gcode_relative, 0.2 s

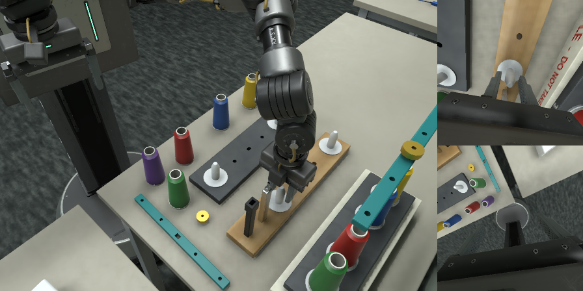R 382 -60 332, 0 0 -100, 0 -100 0, 110. L 645 266 65, 0 0 -100, 97 22 0, 36. Base. Camera 924 -99 715, -55 38 -75, 57 82 0

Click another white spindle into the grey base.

T2 G91 G1 X0.2 Y-0.2 Z-1.3
